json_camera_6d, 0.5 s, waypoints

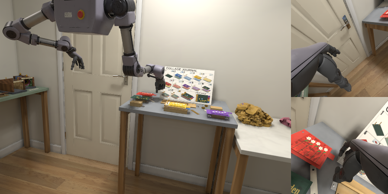R 100 -37 1582, -8 96 26, 26 -23 94, 21, tips 16 21 108, 23 71 109, 5 43 74, -11 40 66, -27 38 59. L -549 -234 1546, -7 97 24, -42 19 -89, 96, tips 15 12 123, 26 -105 124, 5 -106 125, -16 -106 122, -40 -102 103. Base. Camera 400, 7 -97 -24
{"right": {"position": [0.100, -0.037, 1.582], "rotation": [-0.964, -0.137, 0.229, 0.256, -0.231, 0.938], "gripper": 0.021, "thumb": [0.016, 0.021, 0.108], "index": [0.023, 0.071, 0.109], "middle": [0.005, 0.043, 0.074], "ring": [-0.011, 0.040, 0.066], "little": [-0.027, 0.038, 0.059]}, "left": {"position": [-0.549, -0.234, 1.546], "rotation": [0.905, 0.163, -0.393, -0.420, 0.192, -0.887], "gripper": 0.096, "thumb": [0.015, 0.012, 0.123], "index": [0.026, -0.105, 0.124], "middle": [0.005, -0.106, 0.125], "ring": [-0.016, -0.106, 0.122], "little": [-0.040, -0.102, 0.103]}, "base": [0.000, 0.000, 0.000]}

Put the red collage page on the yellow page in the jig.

{"right": {"position": [0.088, -0.026, 1.614], "rotation": [-0.926, -0.151, 0.345, 0.372, -0.216, 0.903], "gripper": 0.021, "thumb": [0.015, 0.022, 0.108], "index": [0.023, 0.071, 0.109], "middle": [0.005, 0.043, 0.074], "ring": [-0.011, 0.040, 0.066], "little": [-0.027, 0.038, 0.059]}, "left": {"position": [-0.548, -0.233, 1.546], "rotation": [0.905, 0.162, -0.394, -0.420, 0.192, -0.887], "gripper": 0.096, "thumb": [0.015, 0.012, 0.123], "index": [0.026, -0.105, 0.124], "middle": [0.005, -0.106, 0.125], "ring": [-0.016, -0.106, 0.122], "little": [-0.040, -0.102, 0.103]}, "base": [0.000, 0.000, 0.000]}
